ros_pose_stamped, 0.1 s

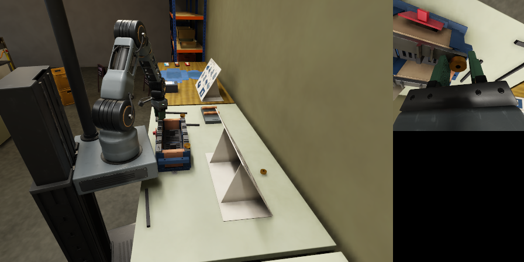R 283 352 139, 1 0 -100, -29 96 0, 37. Base. Camera 97 -736 682, 31 80 -51, 94 -35 2
pose: {position: {x: 0.2835, y: 0.3521, z: 0.1390}, orientation: {x: -0.149, y: 0.989, z: 0.000, w: 0.005}}
gripper: {position: 0.0367}
base: {forward: 0.0000, left: 0.0000, turn_left: 0.000}

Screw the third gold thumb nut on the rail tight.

pose: {position: {x: 0.2835, y: 0.3511, z: 0.1390}, orientation: {x: -0.328, y: 0.945, z: 0.001, w: 0.005}}
